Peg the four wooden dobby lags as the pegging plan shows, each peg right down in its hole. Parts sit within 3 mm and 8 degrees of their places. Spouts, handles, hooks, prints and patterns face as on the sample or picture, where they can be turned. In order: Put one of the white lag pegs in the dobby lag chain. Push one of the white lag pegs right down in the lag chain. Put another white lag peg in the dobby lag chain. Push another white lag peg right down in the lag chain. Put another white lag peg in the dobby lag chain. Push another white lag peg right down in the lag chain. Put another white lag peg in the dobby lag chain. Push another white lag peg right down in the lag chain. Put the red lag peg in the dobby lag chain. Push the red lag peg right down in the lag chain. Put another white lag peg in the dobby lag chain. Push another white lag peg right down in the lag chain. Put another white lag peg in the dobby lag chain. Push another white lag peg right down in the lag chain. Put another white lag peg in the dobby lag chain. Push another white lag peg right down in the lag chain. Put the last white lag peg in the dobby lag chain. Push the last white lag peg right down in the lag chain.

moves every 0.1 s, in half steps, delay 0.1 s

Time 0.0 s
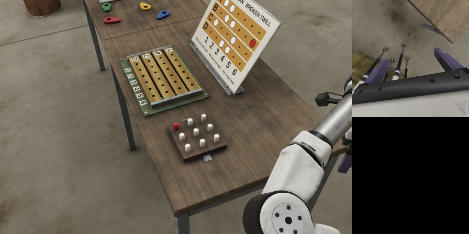C545 R598666379500600500533499594110e535628315

hold
B502501499
B505503498
B511506496
B517509494
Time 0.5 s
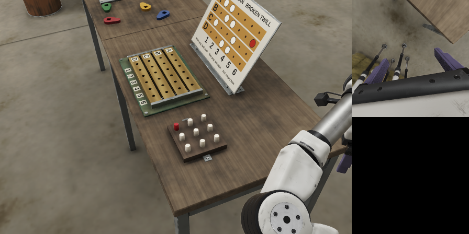C545 R597666379500600500533500594110e535628315

B523512492
B528514490
B534517489
B539520487
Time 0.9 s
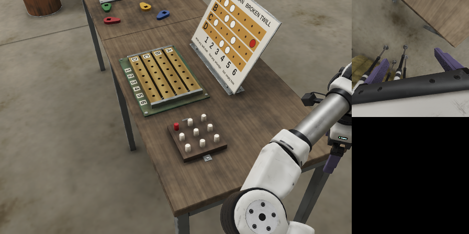C545 R588666379500600501536500593110e526628317

B543522485
B547524483
B551526482
B555527481
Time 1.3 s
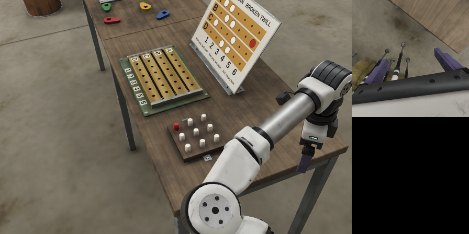C545 R573666380500600500540500592110e508628320

B558529480
B560530479
B563531478
B565532477
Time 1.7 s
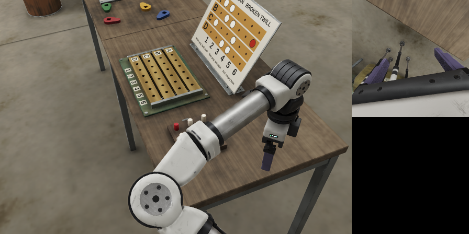C545 R555666382500600500545500589110e485628326

B566533477
B566534477
B567534477
B567533476
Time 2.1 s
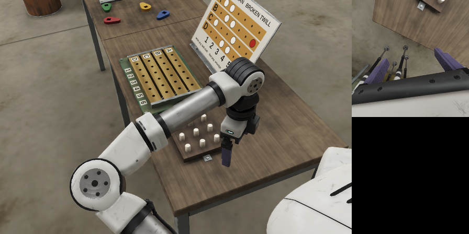C545 R532666386500600500551500586110e459628335

B566532477
B564532477
B562531478
B560530479
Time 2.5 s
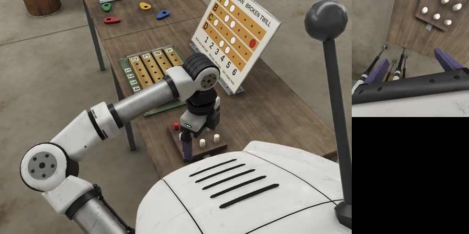C545 R507666392500600500557500582110e433628346

B558529480
B555528481
B551526482
B547524484
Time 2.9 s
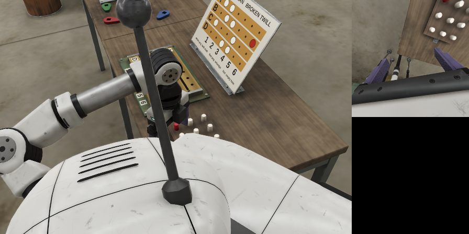C545 R490666397500600500562499579110e411628356

B542521485
B537519487
B533517488
B528515490
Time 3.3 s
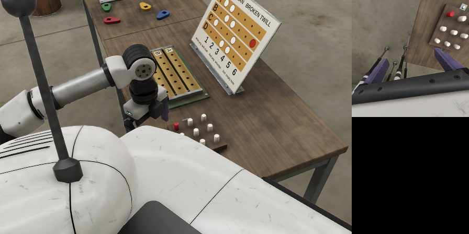C545 R475666403500600500565499576110e395628365

B522512492
B517508494
B511505496
B505503498
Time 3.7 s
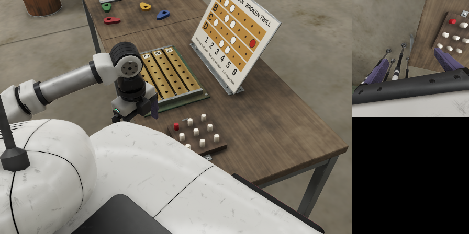C545 R468666406500600500567499574110e387628370

B503502498
B505504493
B510507485
B516511477
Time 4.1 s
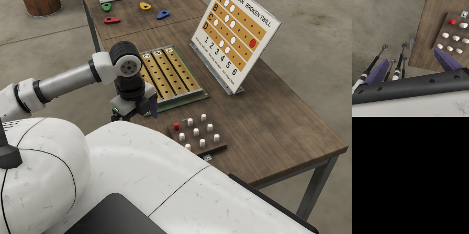C545 R468666406500600500568500573110e385628372

B521514470
B526517463
B530520457
B535523450
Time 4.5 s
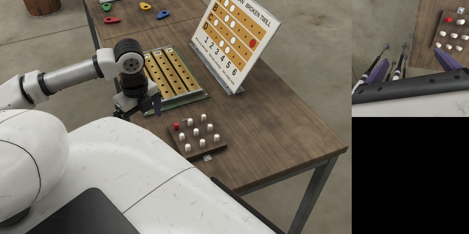C545 R470666409500600500575500566110e385628381

B539525445
B543527439
B546529435
B549531430
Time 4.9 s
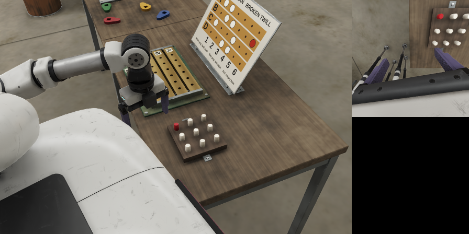C545 R474666414500600500585500553110e385628400

B552532427
B554533423
B556534421
B557535419
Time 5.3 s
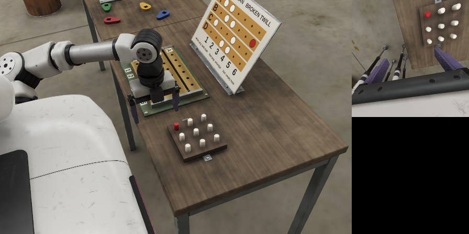C545 R481666418500600500594500533110e391628424

B558536418
B559536417
B559536417
B559535418
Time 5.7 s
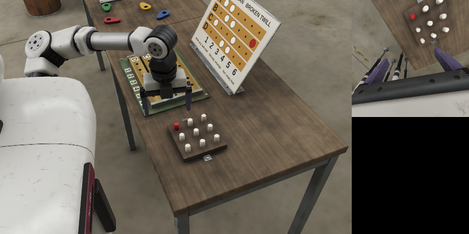C545 R489666422500600500600500509110e403628449

B557535419
B556534421
B554533424
B551531428
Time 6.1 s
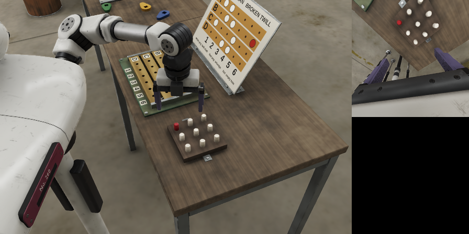C545 R496666423500600500599500488110e421628470

B548530431
B545529436
B541527441
B537524446
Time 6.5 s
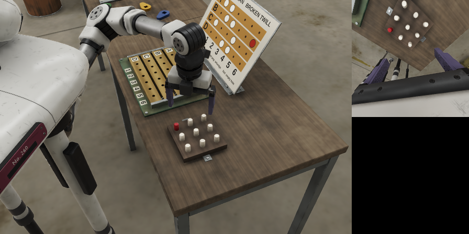C545 R505666423500600500594500465110e440628485

B533521452
B529519458
B524516465
B519513472
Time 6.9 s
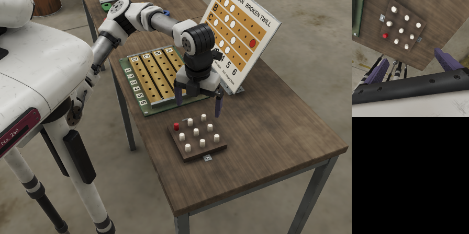C545 R510666422500600500588500453110e455628492

B514510480
B509507487
B504503494
hold
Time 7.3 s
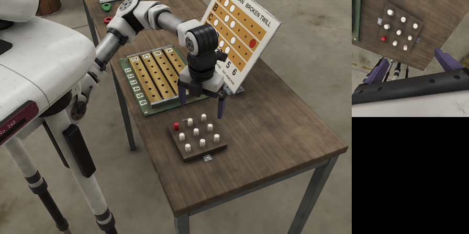C545 R512666421500600500585499448110e462628495

hold
hold
hold
R503528531500506500460
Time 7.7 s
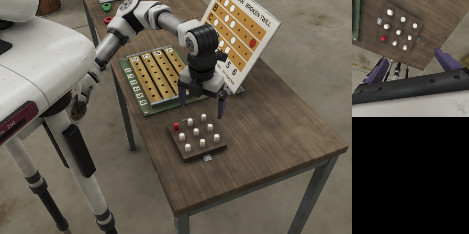C545 R512666421500600500585499448110e462628495

R508556565500512500460
R510570579500512500460
R509570577500512500500
R508568575501514502460
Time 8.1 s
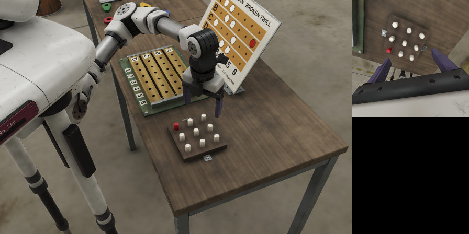C545 R513676432500600500582499443098e457635502

R508566575501514502460
R508556567500508500464
R507542549
R503522527
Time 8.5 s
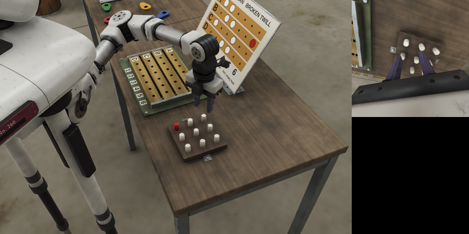C545 R515691449500600500577500436034e449646509

hold
hold
hold
hold
R502520504
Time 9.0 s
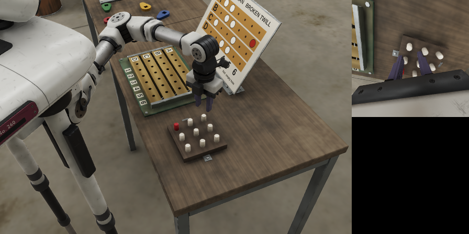C545 R516692451500600500577500436033e447647510

R501542506
R501554506
R500556504
R501550502
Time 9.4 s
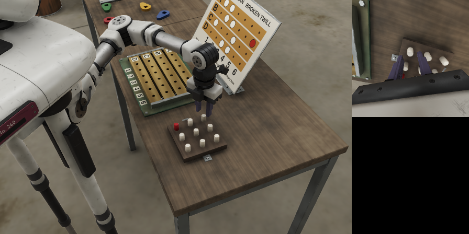C545 R516701452500600500577500436033e447651511

R500540500
R500524500
hold
hold
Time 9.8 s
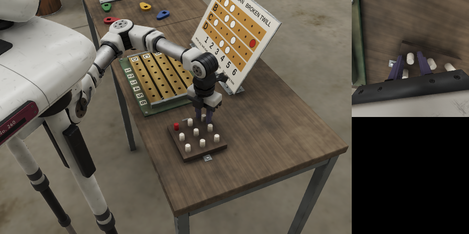C545 R516708452500600500577500436033e447655511

hold
R500500500500500500467
hold
hold
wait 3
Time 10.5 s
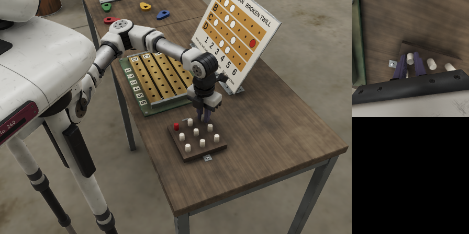C545 R516708452500600500577500436016e447655511

R500492500
R500478500
R500462500
R500450504
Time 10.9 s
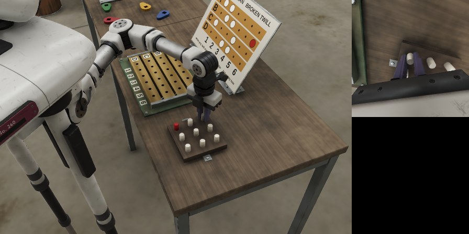C545 R516706452500600500577500436016e447654511

R495446518
R490448535
R483458558
R476474581
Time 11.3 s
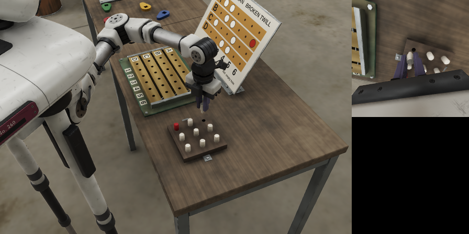C545 R515695456500600500577500436016e444649512

R471488595e425486519
R470496599e423480515
R470500599e431490512
R470502599e434500510
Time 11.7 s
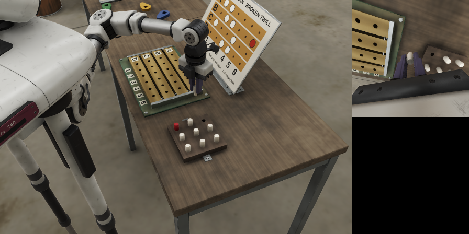C545 R510692475500600500577500436016e429646516

R470502599e438508508
R470500599
R472502598
R472502598
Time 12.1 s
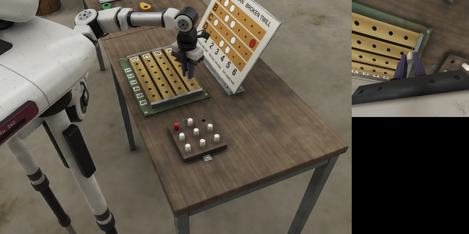C545 R503692496500600500577500436016e416647517

R470502599
R470500599
R470502597
R472502598
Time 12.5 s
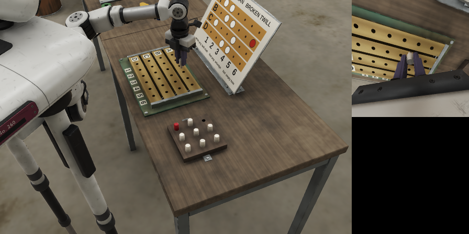C545 R498692517500600500577500436016e408649518

R470502599
R470500599
R472508594
R476520583
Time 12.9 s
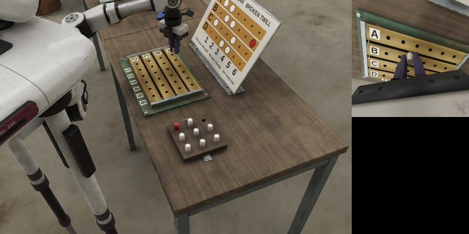C545 R491693539500600500577500436016e404650518

R482528566
R489528543
R495520522
hold
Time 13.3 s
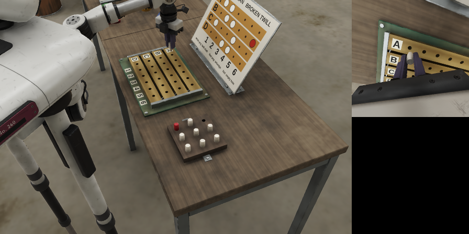C545 R488697552500600500577500436016e404652518

hold
hold
hold
R505506498
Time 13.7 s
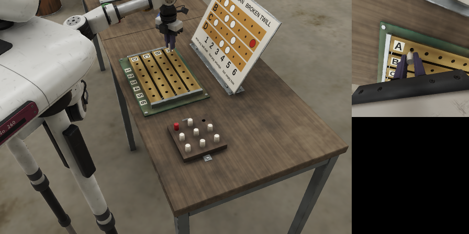C545 R487699554500600500577500436016e404653518

R509514496
R507518497
R502516499
R500514500
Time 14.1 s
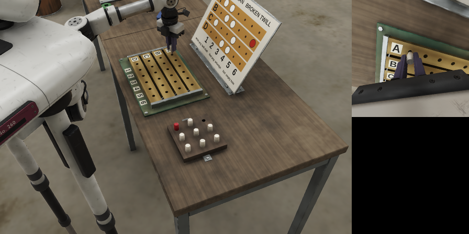C545 R489701554500600500577500436016e405654518

R500514500
R500518500
R500522500
R500532500
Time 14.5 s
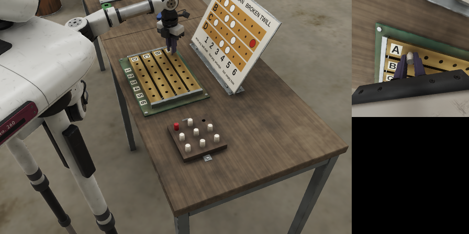C545 R489703554500600501577501436016e405655518

R500538500
R500546500
R500548500
R500532500
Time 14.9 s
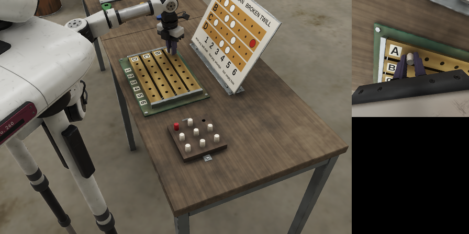C545 R489705554501600501577501436017e405656518

R500516500
R500512500
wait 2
R500508500
R500504500498500501510
R500504500498500501508
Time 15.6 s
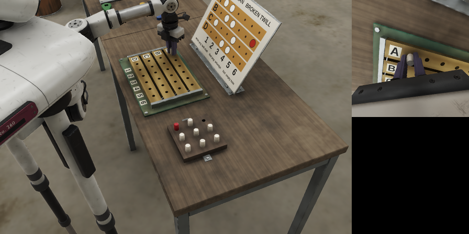C545 R489706554500600501577501436016e405656518

hold
hold
R500502500
hold
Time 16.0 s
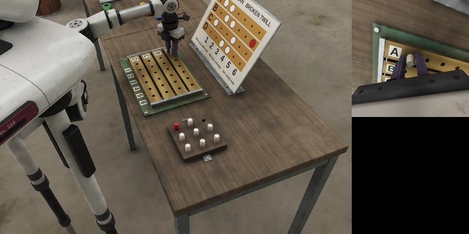C545 R489706554500600500577500436024e405656518

R500494500
R498468501
R498446501
R498456501
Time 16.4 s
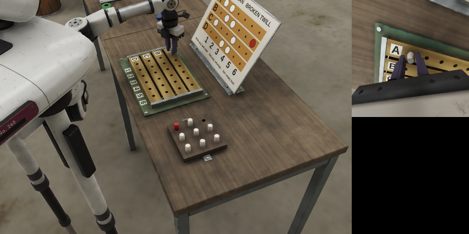C545 R488704554500600500577500436024e405655518

hold
hold
R500502500500500500476
hold
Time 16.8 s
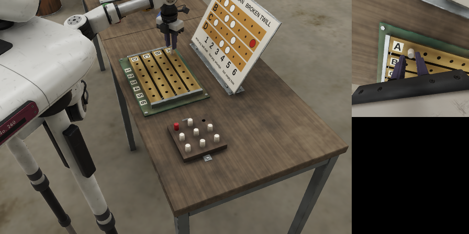C545 R488698554500600500577500436024e405652518

hold
hold
hold
hold
hold
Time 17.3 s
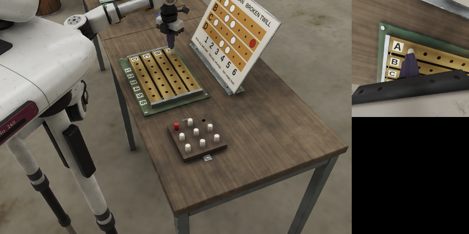C545 R488698554500600500577500436000e405652518

hold
R500502500
R500508500
R500516500
R500520500
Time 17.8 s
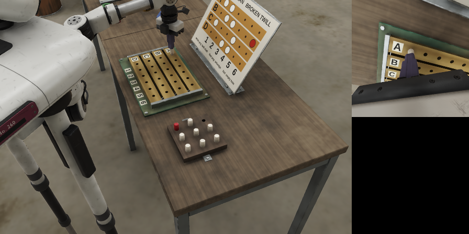C545 R488699554500600500577500436000e405652518

R500526500
R500534500
R500544500
R500554500
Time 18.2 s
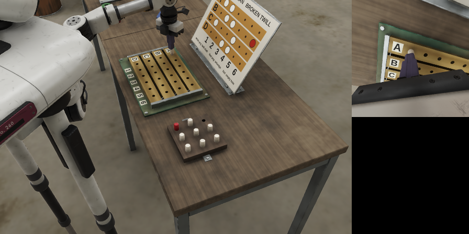C545 R488699554501600501577500436000e405653518

R500560500
R500556500
R500550500
R500530500
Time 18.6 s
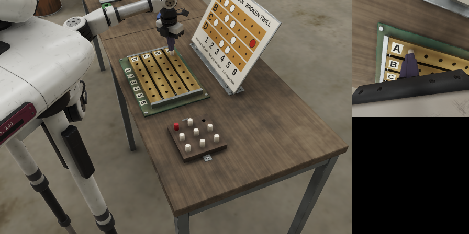C545 R488701554501600502577500436000e405654518

R500510500
R500506500
hold
hold
R501492497
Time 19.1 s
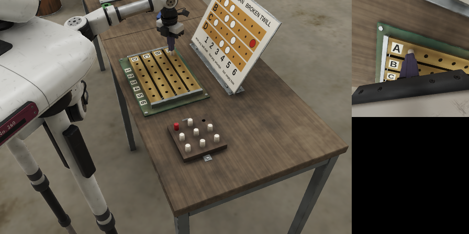C545 R488701554500600500577500436000e405654518

R503480492
R508470474
R514472450500500500533
R521484426e496502500
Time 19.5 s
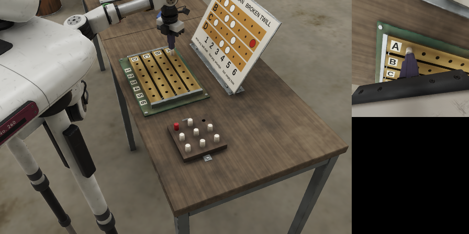C545 R489698551500600500577500436000e405652518

R527494411e503506501
R530500403e504502500
R530500401
R530500401
